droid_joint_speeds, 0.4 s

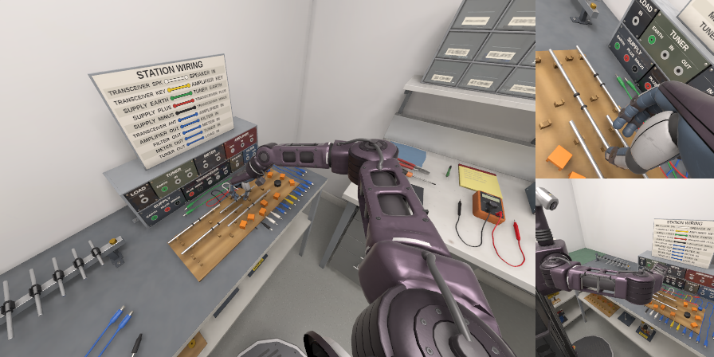R joints 88 50 -103 87 109 -41 -20, 547 -157 985, -9 8 -99, 66 76 0, 19, tips 13 24 105, 20 55 105, 5 55 105, -8 34 55, -18 33 50. Torso joints 732. Base. Head -28 42. Camera 125 -42 1459, 65 -35 -67, -47 -88 0

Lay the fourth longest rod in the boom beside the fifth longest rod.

[0.06, -0.04, -0.09, -0.03, -0.24, 0.12, 0.28, 0.77, 0.000, 0.000, 0.000, 0.000, 0.000, 0.000, 0.000, 0.000, 0.000, 0.000, 0.000, 0.000, 0.000, 0.000, 0.000, 0.000, 0.000, 0.000, 0.000, 0.00, 0.00]
